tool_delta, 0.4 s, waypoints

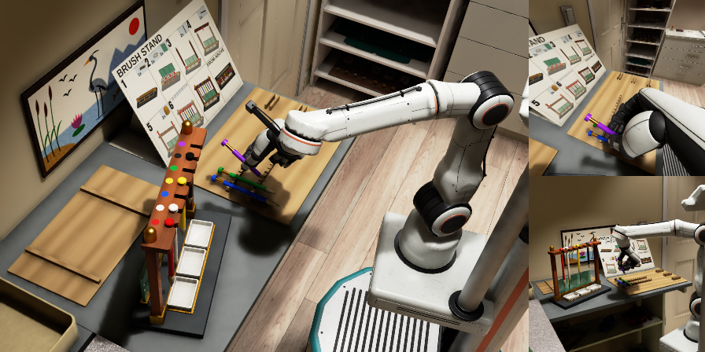R 39 1120 1103, -53 85 5, 39 19 90, 5, tips 21 54 176, 34 81 178, 9 80 178, -14 60 80, -31 59 73. Base. Camera 2159, 5 73 69, 100 -7 0

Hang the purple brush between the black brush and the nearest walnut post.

R502453477495533494495t503529489i497486494m499486493r499502499l500500500
